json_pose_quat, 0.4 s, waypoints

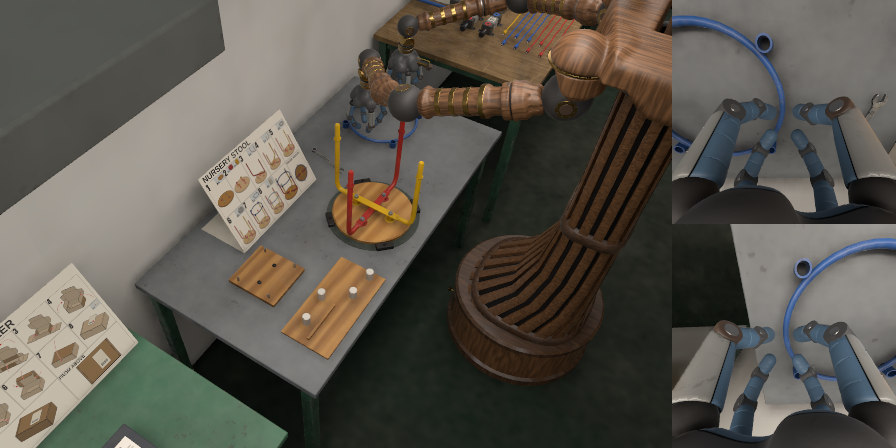R 784 -250 83, -1 0 -100, 73 68 -1, 44, tips 0 -32 179, 32 0 179, 0 32 179, -31 0 178. L 788 31 86, -1 0 -100, -71 71 1, 39, tips 0 30 178, 29 0 178, 0 -28 178, -29 0 178. Base. Camera -93 1623 1579, 35 -55 -75, -84 -54 1
{"right": {"position": [0.784, -0.250, 0.083], "rotation": [0.005, -0.399, -0.917, 0.003], "gripper": 0.044, "thumb": [0.000, -0.032, 0.179], "index": [0.032, 0.000, 0.179], "middle": [0.000, 0.032, 0.179], "ring": [-0.031, 0.000, 0.178]}, "left": {"position": [0.788, 0.031, 0.086], "rotation": [0.004, 0.384, -0.923, -0.003], "gripper": 0.039, "thumb": [0.000, 0.030, 0.178], "index": [0.029, 0.000, 0.178], "middle": [0.000, -0.028, 0.178], "ring": [-0.029, 0.000, 0.178]}, "base": [0.000, 0.000, 0.000]}

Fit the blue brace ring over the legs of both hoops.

{"right": {"position": [0.788, -0.245, 0.073], "rotation": [0.001, -0.385, -0.923, 0.002]}, "left": {"position": [0.790, 0.026, 0.073], "rotation": [0.004, 0.382, -0.924, 0.000], "gripper": 0.044, "thumb": [0.000, 0.032, 0.178], "index": [0.032, 0.000, 0.179], "middle": [0.000, -0.031, 0.179], "ring": [-0.032, 0.000, 0.179]}}
